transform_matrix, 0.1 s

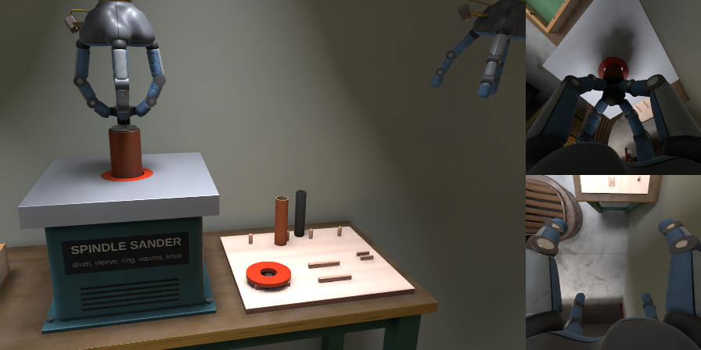R 673 -78 382, 2 11 -99, 81 -59 -5, 195, tips 0 -110 179, 109 0 179, 0 109 179, -109 0 179. L 578 681 351, 0 0 -100, 97 23 0, 36, tips 0 28 178, 30 0 179, 1 -28 179, -30 0 179. Base. Camera -255 510 475, 95 -10 -29, -10 -99 2
right matrix: 0.591 0.806 0.016 0.673 0.801 -0.589 0.106 -0.078 0.095 -0.050 -0.994 0.382; gripper: 0.195; thumb: 0.000 -0.110 0.179; index: 0.109 0.000 0.179; middle: 0.000 0.109 0.179; ring: -0.109 0.000 0.179
left matrix: -0.226 0.974 -0.002 0.578 0.974 0.226 -0.003 0.681 -0.003 -0.003 -1.000 0.351; gripper: 0.036; thumb: 0.000 0.028 0.178; index: 0.030 0.000 0.179; middle: 0.001 -0.028 0.179; ring: -0.030 0.000 0.179
base: 0.000 0.000 0.000

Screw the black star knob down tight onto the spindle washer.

right matrix: 0.591 0.806 0.015 0.673 0.801 -0.589 0.106 -0.078 0.095 -0.050 -0.994 0.383
left matrix: -0.216 0.976 0.001 0.579 0.976 0.216 -0.003 0.681 -0.004 0.001 -1.000 0.349; gripper: 0.037; thumb: 0.000 0.030 0.178; index: 0.031 0.000 0.179; middle: 0.001 -0.029 0.179; ring: -0.031 0.000 0.179
